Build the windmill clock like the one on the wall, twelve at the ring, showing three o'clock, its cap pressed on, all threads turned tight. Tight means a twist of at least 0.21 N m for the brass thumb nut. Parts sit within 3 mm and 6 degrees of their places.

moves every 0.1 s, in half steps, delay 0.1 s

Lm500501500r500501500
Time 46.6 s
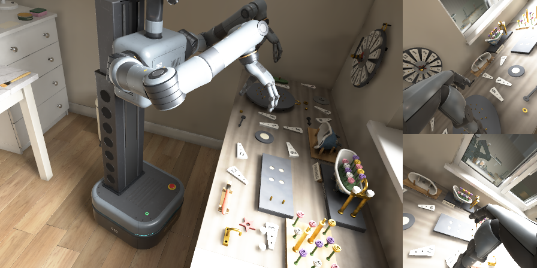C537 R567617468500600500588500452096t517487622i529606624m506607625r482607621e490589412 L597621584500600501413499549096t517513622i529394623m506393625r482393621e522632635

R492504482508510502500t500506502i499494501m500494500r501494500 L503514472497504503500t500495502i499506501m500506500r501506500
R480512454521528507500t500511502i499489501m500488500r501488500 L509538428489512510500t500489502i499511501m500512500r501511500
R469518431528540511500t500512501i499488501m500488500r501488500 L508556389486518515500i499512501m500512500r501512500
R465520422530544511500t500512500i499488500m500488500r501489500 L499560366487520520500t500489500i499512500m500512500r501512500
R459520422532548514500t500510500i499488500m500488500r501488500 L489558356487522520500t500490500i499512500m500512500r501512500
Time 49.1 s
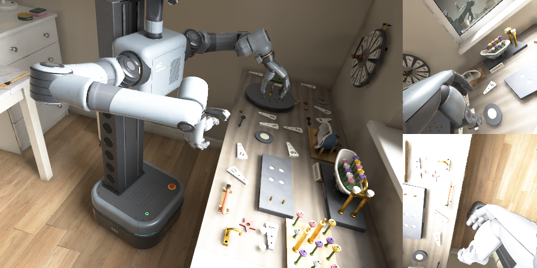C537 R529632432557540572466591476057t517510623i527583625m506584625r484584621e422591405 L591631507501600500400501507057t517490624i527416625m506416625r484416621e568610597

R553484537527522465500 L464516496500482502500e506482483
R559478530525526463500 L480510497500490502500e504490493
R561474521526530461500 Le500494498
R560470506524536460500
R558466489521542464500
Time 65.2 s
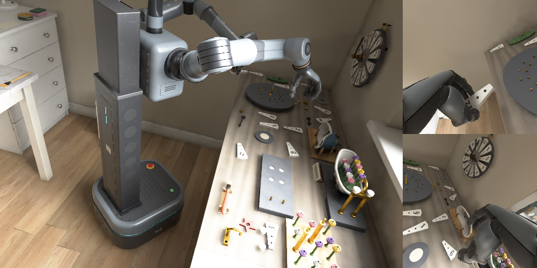C537 R618624501500600500594500535057t517510623i527583625m506584625r484584621e522574439 L569650600500600500516500401030t517478624i525432625m506431624r486457556e497581618

B534500499
B546500500
B552500500
B553500500
B547500500
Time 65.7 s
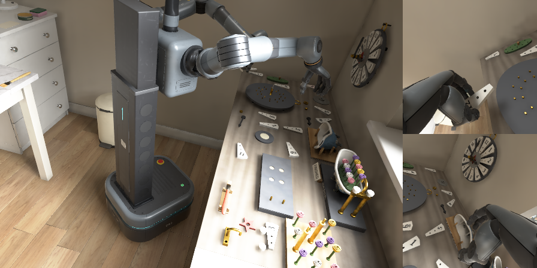C537 R638624517500600500594500535057t517510623i527583625m506584625r484584621e540573455 L589650616500600500516500401030t517478624i525432625m506431624r486457556e516581634

B535500500
B520500500
B507500498
B500500492
B498500483
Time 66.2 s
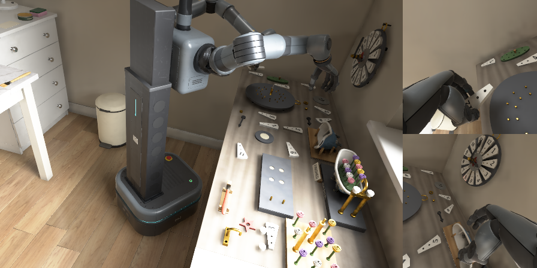C537 R645624523500600500594500534057t517510623i527583625m506584625r484584621e548573462 L597650622500600500515500401030t517478624i525432625m506431624r486457556e524581641

B499500473
R502502499 B500500465
L502500499 B501500457
B500500450
R497498497 B500500442
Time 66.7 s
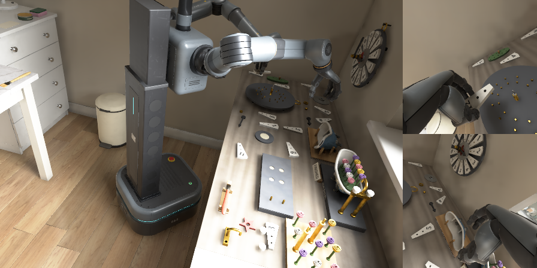C537 R640624503500600500597500522057t517510623i527583625m506584625r484584621e538573455 L604650607500600500503500400030t517478624i525432625m506431624r486457556e533581636

L499500498 B500500436
L500500498 B500500431
B500500427
B500500423
R499498498 B500500419
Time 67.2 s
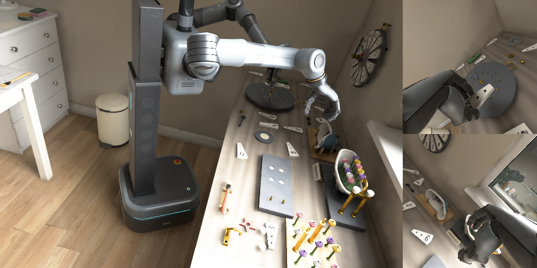C537 R620624460500600500600500494057t517510623i527583625m506584625r484584621e507573444 L616650571500600500475500403030t517478624i525432625m506431624r486457556e556581617

B500500418
R498500500 B500500418
B500500418
B500500420
B500500422
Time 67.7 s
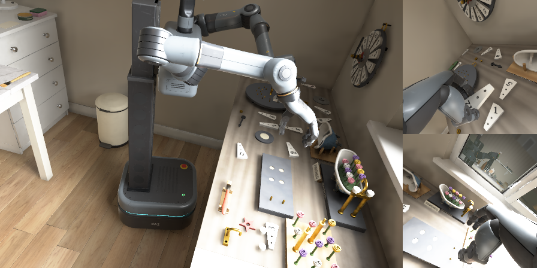C537 R590624426500600500594500467057t517510623i527583625m506584625r484584621e480573441 L616650533500600500449500414030t517478624i525432625m506431624r486457556e571581597

B500500426
B500500431
B500500436
B500500442
R501498502 Lt502474492 B500500450
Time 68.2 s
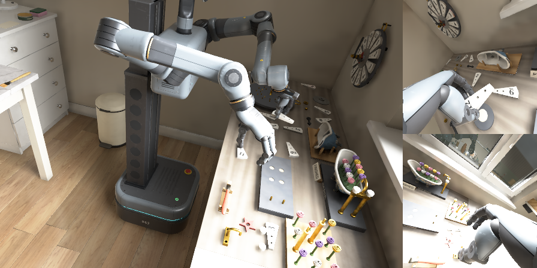C537 R553624402500600500582500443057t517510623i527583625m506584625r484584621e450573446 L607650499500600500428500431030t517478624i525432625m506431624r486457556e580581572

B500500458
L501500502 B500500466
B500500474
R502500500 L501500502 B500500483
R504500501 L501500502 B500500492
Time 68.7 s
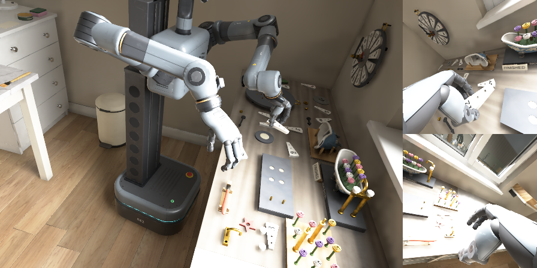C537 R532624394500600500574500432057t517510623i527583625m506584625r484584621e435573453 L599650483500600500419500441030t516478623i525432625m506431624r486457556e582581557

L501500502
L501500502
hold
hold
hold
L505500512500506500500
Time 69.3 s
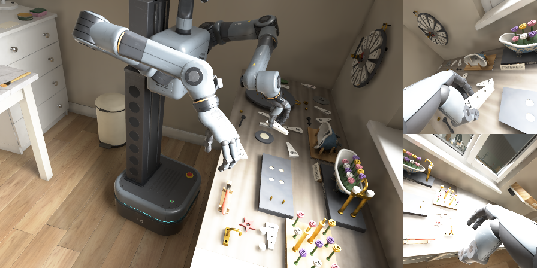C537 R532624394500600500573500432057t517510623i527583625m506584625r484584621e434573453 L598650482500600500419500442030t516478623i525432625m506431624r486457556e583581556

L512500526500516500500
L526500553500534500500
L539500579500548500500
L545502597498558500500e530480643
L547504604500562500500e517488656
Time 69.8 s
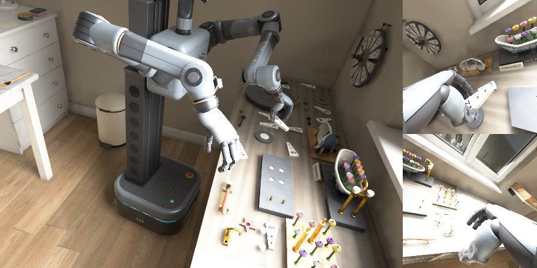C537 R532624394500600500573500432057t517510623i527583625m506584625r484584621e434573453 L604650493500600500407500462030t516478623i525432625m506431624r486457556e588578571

L547506604500564500500e503502663
L547510604500564500500e486514665
L547510604500564500500e468522663
L547512606500564498500e450528651
L549514606500564498500e437530637
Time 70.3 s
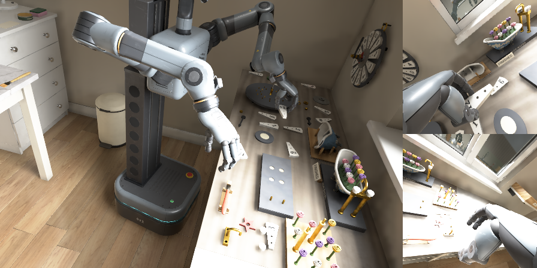C537 R532624394500600500573500432057t517510623i527583625m506584625r484584621e434574453 L616652521500600500402500522030t516478623i525432625m506431624r486457556e587579615

L547514604502564500500e430524613
L546516599502562500500e435518583
L544516593500558500500e445510559
L540516583500552500500
L539516579500550500500
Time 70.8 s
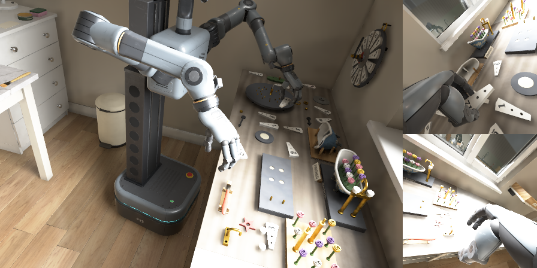C537 R532624394500600500573500432057t517510623i527583625m506584625r484584621e434573453 L629657548499600500431500572030t516478623i525432625m506431624r486457556e571585643

L535518576502550500500
L535516576502550499500
L535520578502552499500
L538522583500554500500
L542526590500560502500
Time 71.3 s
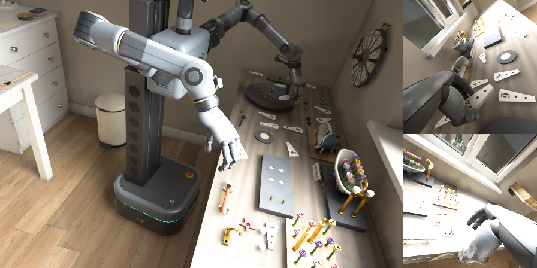C537 R532624394500600500573500432057t517510623i527583625m506584625r484584621e434573453 L639662570500600501471499596030t516478623i525432625m506431624r486457556e568587646

L545530597500564500500t504474493
L545534597500566500500e557526452
L542536592500562500500
L532536571500548500500
L520536548502530500500
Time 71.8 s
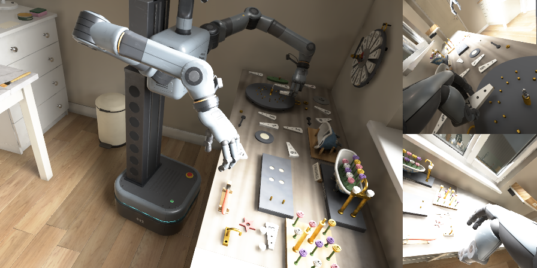C537 R532624394500600500573500432057t517510623i527583625m506584625r484584621e434573453 L651670595500600499528501596030t517478623i525432625m506431624r486457556e581594636

L511526525502516499500
L504514509502506499500e505518497
hold
hold
hold
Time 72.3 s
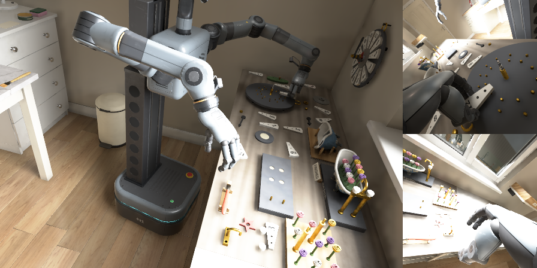C537 R532624394500600500573500432057t517510623i527583625m506584625r484584621e434574453 L654676602500600500542500591030t517478623i525432625m506431624r486457556e586600631

L498504501502498500500
L495510503504496501500
L493516503503494503500
L493518503501494502500
L498518501
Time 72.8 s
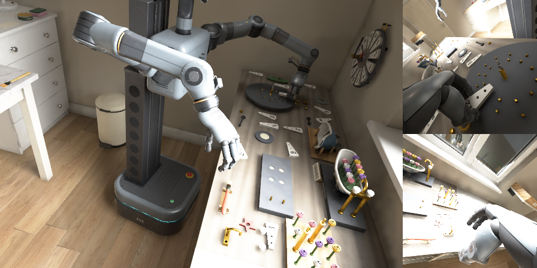C537 R532624394500600500573500432057t517510623i527583625m506584625r484584621e434574453 L653678603499600502539499592030t517478623i525432625m506431624r486457556e585600632

L500514500
L500510500
L500508502
hold
hold
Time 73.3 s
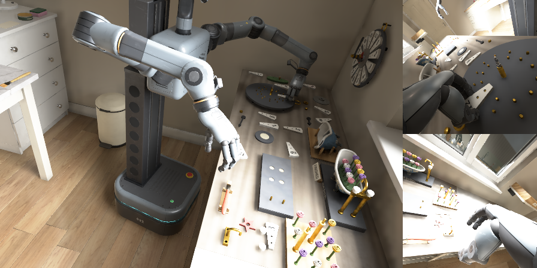C537 R532624394500600500573500432057t517510623i527583625m506584625r484584621e434574453 L653681603498600502538499593030t517478623i525432625m506431624r486457556e586602632

hold
Lt501480495i499510497m500509497
Lt500493499i500503499m500503499
Lt500501500i500499500m500499500
Lt500501500i500499500m500499500
Lt500501500i500498500m500498500
Lt500502500i500498500m500498500
Lt500504500i500496500m500496500
Li500496500m500496500
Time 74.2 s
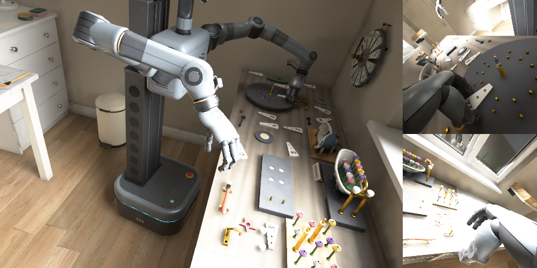C537 R532624394500600500573500432057t517510623i527583625m506584625r484584621e434574453 L653681603499600502538499593036t517481624i526429625m506428624r486457556e586602632

Li500496500m500496500
Lm500497500
Li500498500
hold
hold
Lt500496500i500501500r500503510
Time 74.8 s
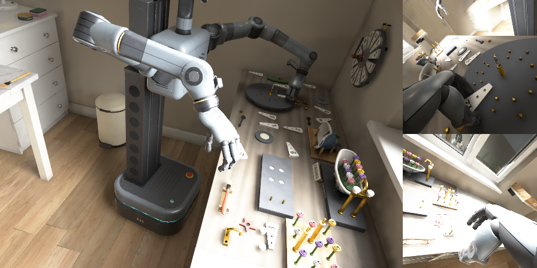C537 R532624394500600500573500432057t517510623i527583625m506584625r484584621e434574453 L653681603498600502538499593044t517484624i526424625m506424624r486457556e586602632

L500498500t500489499i500504500m500504500r500503509
L500494500t501483497i499508499m500507499r500501504
L499488496t500501500i500499500m500501500r500500503
L492470480500498500500i500497500
L482454461t499508501
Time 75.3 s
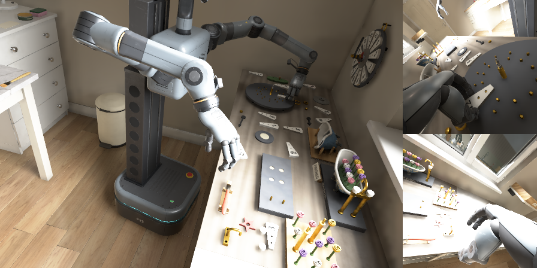C537 R532624394500600500573500432057t517510623i527583625m506584625r484584621e434574453 L652679602499600502538499593033t517477623i526427624m506427624r487460565e585601632

L469454433500498500500t499503500e480462516
L458464410498496500500t500501500
L453480396498496500500
L451494394498496500500
L451500394498494500500e499486496
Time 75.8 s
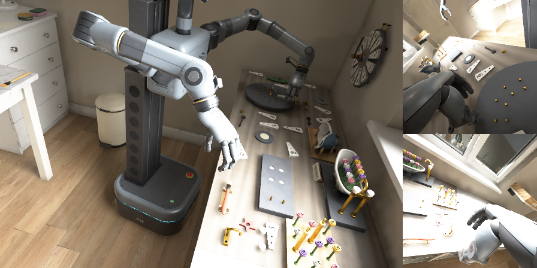C537 R532624394500600500573500432057t517510623i527583625m506584625r484584621e434573453 L642670580499600501535499594040t517482624i526425624m506425624r487460566e581594636

L451500394e503482488
L452498392498496500500
L451500394498496500500
L454500401498496500500
L458498410498496500500e518490469
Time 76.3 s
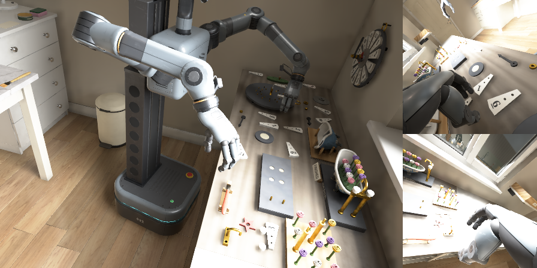C537 R532624394500600500573500432057t517510623i527583625m506584625r484584621e434573453 L629671551499600501531500595040t517482624i526425624m506425624r487460566e582591633

L470500435
L482500463498498500500
L493500486
hold
L500500500
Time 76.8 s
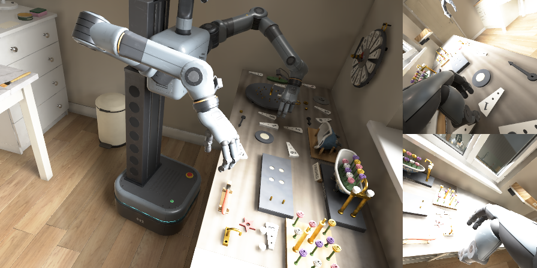C537 R532624394500600500573500432057t517510623i527583625m506584625r484584621e434574453 L623670539500600500529500596040t517482624i526425624m506425624r487460566e585589627

hold
hold
hold
L496508501t500503500i500497500m500497500
L492520500t500507500i501493500m500492500
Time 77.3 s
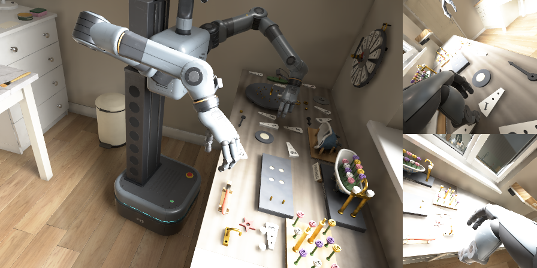C537 R532624394500600500573500432057t517510623i527583625m506584625r484584621e434574453 L623671539500600500529501596040t517482624i526425624m506425624r487460566e585589627

L486536499
L482548496500498498500
L481552495i500498500
L482552496e509508490
L490548500
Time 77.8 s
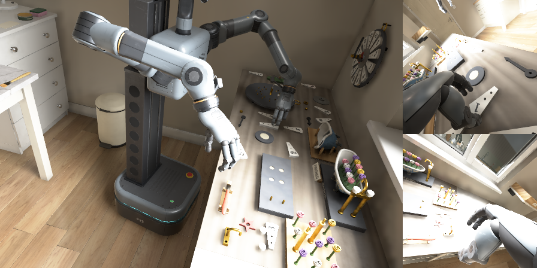C537 R532624394500600500573500432057t517510623i527583625m506584625r484584621e434574453 L618682538500600500528500596054t517488624i527418624m506417624r487460566e587592627

L498538500500500500500
L498526500
L500514500
hold
hold
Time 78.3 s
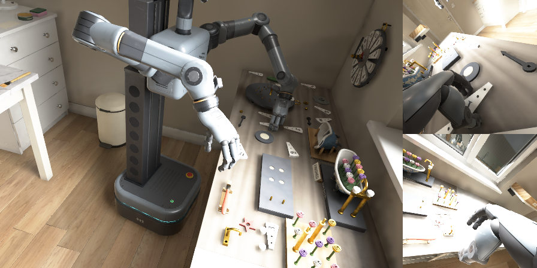C537 R532624394500600500573500432057t517510623i527583625m506584625r484584621e434573453 L618689538500600500528500596055t517489623i527418624m506417624r487460566e589595625

hold
L500502502t500497500i500503500m500502500
L500496502t500494500i500505500m500505500
hold
Lt500495500i500505500m500505500
Lt500496500i500504500m500505500
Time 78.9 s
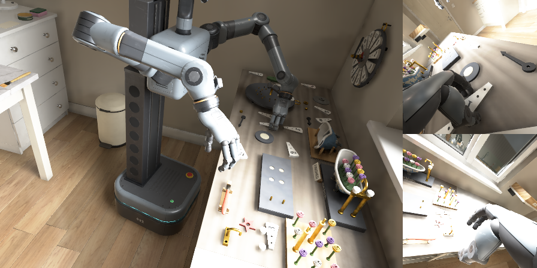C537 R532624394500600500573500432057t517510623i527583625m506584625r484584621e434574453 L618689538500600500528500596045t517484624i526422624m506422624r487460566e588594625

Li500505500m500505500
L500502500t500497500i500504500m500504500
L500504500t500496500i500504500m500504500
L500506500i500504500m500504500
L500506500t500496500i500504500m500504500
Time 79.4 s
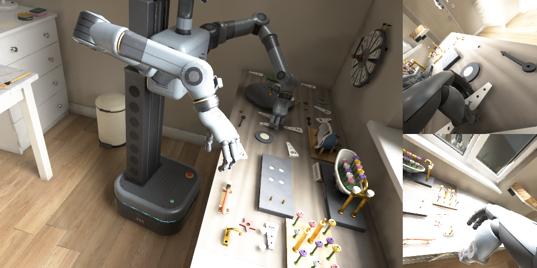C537 R532624394500600500573500432057t517510623i527583625m506584625r484584621e434574453 L618689538500600500528500596035t517480624i526429624m506429624r487460566e588595625

Lt500499500i500499500m500500501
Lt500489498i500503499m500504499r500500499
Lt501480495i499508498m500508497r500500497
L500504500t502473492i499512497m500512495
Lr500500497
Lt502474493i499512497m500513495r500500497
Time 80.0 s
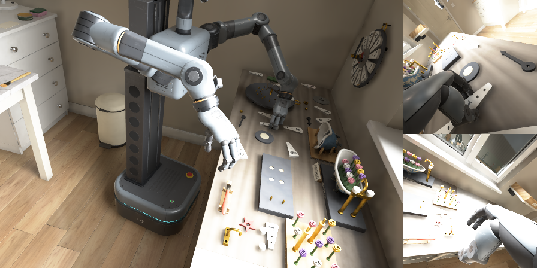C537 R532624394500600500573500432057t517510623i527583625m506584625r484584621e434574453 L618689538500600500528500596031t517478623i526431624m506430624r487460564e588595625

Lt502475493r500500497
Lr500500497
Lr500500497
L500498500
L501490502
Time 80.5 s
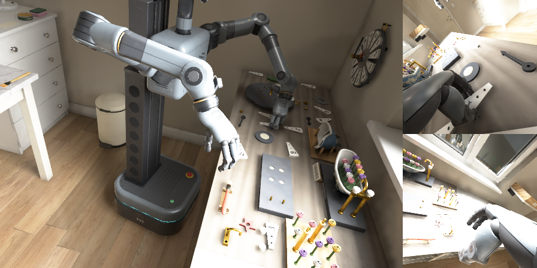C537 R532624394500600500573500432057t517510623i527583625m506584625r484584621e434574453 L618689538500600500528500596030t517478623i526431624m506430624r487460559e588595625

L508466516500506500500t502478494i499510498m500511496r500499498
L518444537500514500500t502482496i499508498m500509497
L534434566500524500500t502481496i499509498m500510497r500499499e479486528
L545436589500532500500t503478495i499510498m500511497r500498499e482490524
L553454599500536502500t503475493i499511497m500512496e490500514
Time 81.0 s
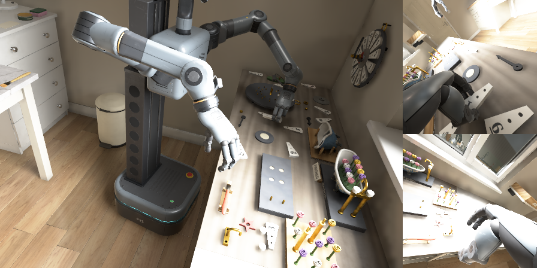C537 R532624394500600500573500432057t517510623i527583625m506584625r484584621e434573453 L623677548501600500540500592031t517478623i526431624m506430624r487459557e584592631

L556480604501536502500t503474492i499512497m500513495e501510502
L556494604502538500500t503475493e508514494
L555500606502538500500
L554504603502538500500
L549506596502536500500
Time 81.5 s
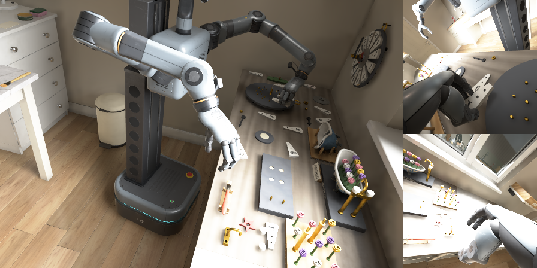C537 R532624394500600500573500432057t517510623i527583625m506584625r484584621e434573453 L637672573500600499566500575030t517477623i526431624m506430624r486457556e585595631

L540514575502528500500
L527520552502518500500e516516475
L514518526502510500500
L504512509t502478494i499511497m500512496
Lt502482496i499508498m500510497
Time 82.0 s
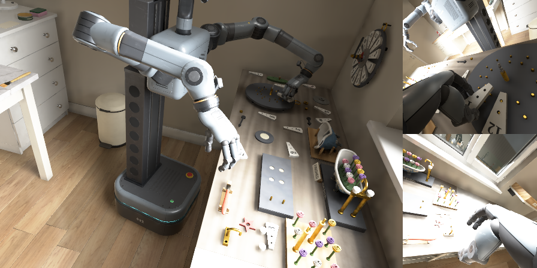C537 R532624394500600500573500432057t517510623i527583625m506584625r484584621e434574453 L646675591499600499581501558030t517477623i526431624m506430624r486457556e589600625

L500502500
hold
hold
hold
L500506502500496498500
L499512504500492498500
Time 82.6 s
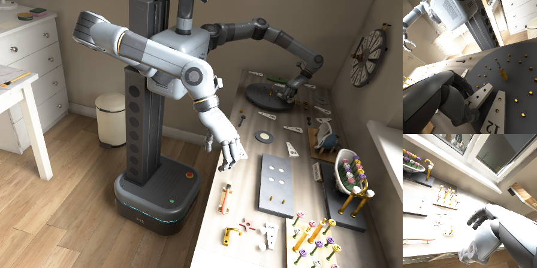C537 R532624394500600500573500432057t517510623i527583625m506584625r484584621e434574453 L646676591500600500581500558031t517478624i526431624m506430624r486457556e590601625

L499518504500494500500
L500518500
L500514498
L500508500
L500504500
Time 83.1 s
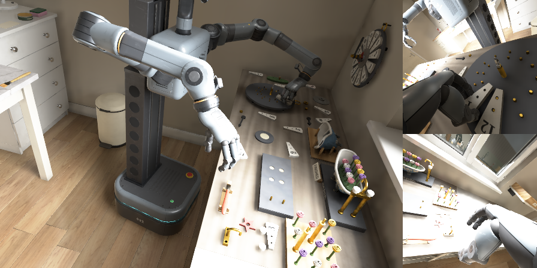C537 R532624394500600500573500432057t517510623i527583625m506584625r484584621e434574453 L646680591500600500579500561031t517478624i526431624m506430624r486457556e590602625

hold
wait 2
Lt501491498i500504499m500505498
Lt499500500i500501500m500501500
Lt500501500i500499500m500499500
Lt500501500i500498500m500498500
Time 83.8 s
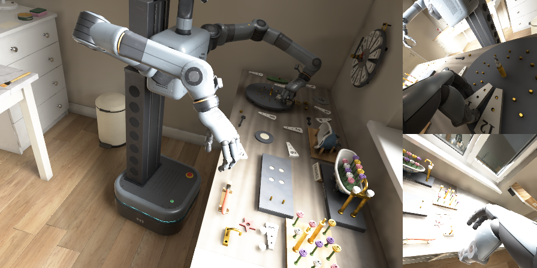C537 R532624394500600500573500432057t517510623i527583625m506584625r484584621e434574453 L646681591500600500579500561033t517480624i526430624m506430625r486457556e590603625

Lt500501500i500498500m500498500
Lt500502500i500497500m500497500
Lt500502500m500498500
Lt500501500r500501503
Lr500501505
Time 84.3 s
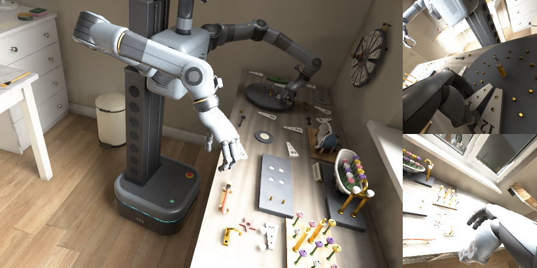C537 R532624394500600500573500432057t517510623i527583625m506584625r484584621e434574453 L646681591500600500579500561039t517482624i526426625m506426625r486457556e590603625

Lt500499500r500501505
Lr500501505
L500498500r500501505
L500496500r500501504
L500492500r500501503
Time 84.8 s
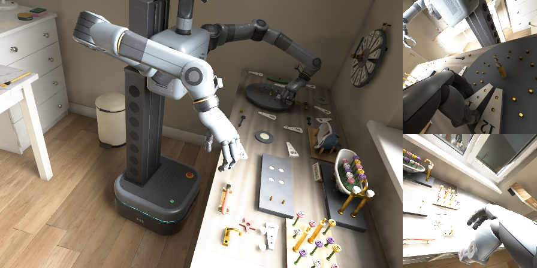C537 R532624394500600500573500432057t517510623i527583625m506584625r484584621e434574453 L646680591500600500579500561038t517481624i526426625m506426625r487459565e590602625

L494480490
L484462474500504500500
L467456449500510500500
L450462423500514500500e493468503
L442476404500518500500
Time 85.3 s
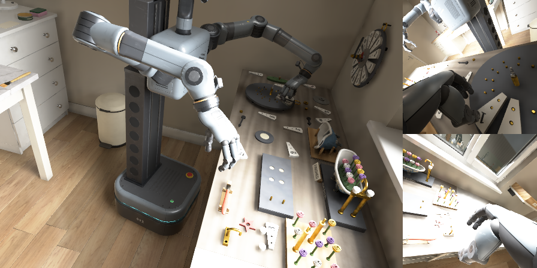C537 R532624394500600500573500432057t517510623i527583625m506584625r484584621e434574453 L640672581501600500583499556038t517481624i526426625m506426625r487460566e588597627

L440490397500520500500
L440498397500520502500
L438500397500518502500e517492465
L438500397500518500500e518490457
L438500397500520500500e520498451
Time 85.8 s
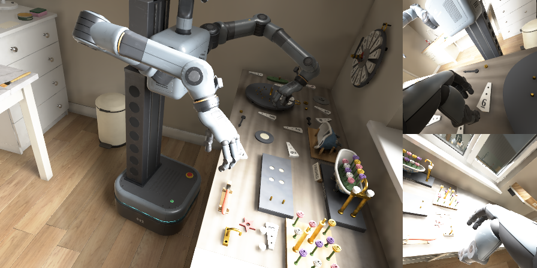C537 R532624394500600500573500432057t517510623i527583625m506584625r484584621e434573453 L624670555500600500591500542038t517481624i526426625m506426625r487460566e590595622

L436500397498520500500e521502445
L438498397498520501500e519498439
L438500397500520502500
L438500397500518500500
L438500397498518500500e513508419
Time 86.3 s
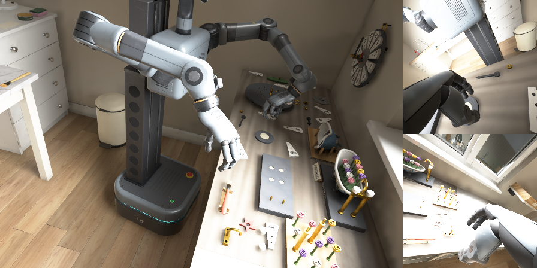C537 R532624394500600500573500432057t517510623i527583625m506584625r484584621e434573453 L607671527500600501597500523038t517481624i526426625m506426625r487460566e595595605

L438498397498520500500e507504411
L438500399500520500500e501510408
L436500399500518502500e494510404
L438500399498518501500e487512400
L438500397498520500500e477516398
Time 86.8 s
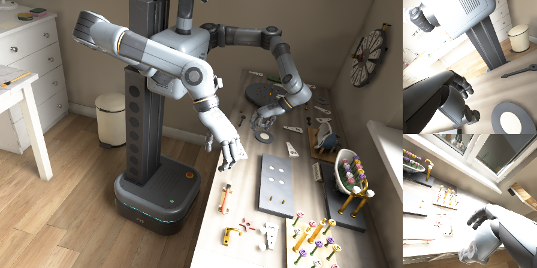C537 R532624394500600500573500432057t517510623i527583625m506584625r484584621e434574453 L588671496500600501600500504038t517481624i526426625m506426625r487460566e595598575

L439500401498518500500e471520399
L442500406498518500500e460516400
L454500425498514500500
L470500452500508500500
L487500476498504500500
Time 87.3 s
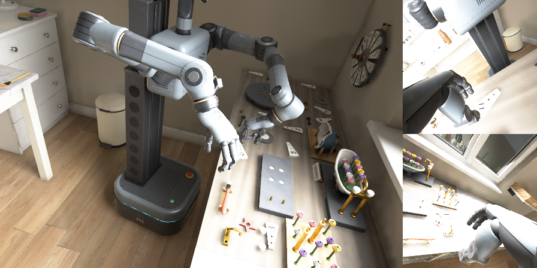C537 R532624394500600500573500432057t517510623i527583625m506584625r484584621e434574453 L575671475500600501599500490038t517481624i526426625m506426625r487460567e587602554

L496500493498502500500
hold
hold
hold
L499506504t500505500i501494500m500495500
L498514508t500508500i501491500m500492500
